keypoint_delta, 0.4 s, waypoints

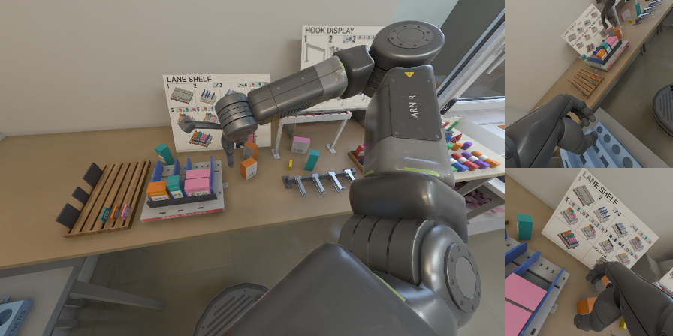R -58 371 396, -2 100 0, -13 0 99, 67, tips 15 6 124, 24 88 125, 6 88 125, -10 40 66, -22 39 60. L -490 302 -83, 1 100 0, -17 0 -99, 16, tips 14 -31 124, 24 -62 125, 6 -62 125, -10 -40 66, -22 -39 60. Base. Head -36 45. Camera 509, 3 74 68, 100 -4 0

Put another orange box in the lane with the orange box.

R537510520449500505557502495t500500500i500500500m500500500l500500500 L500500500499500496501500505t500500500m500500500r500500499l500500500 B500500500
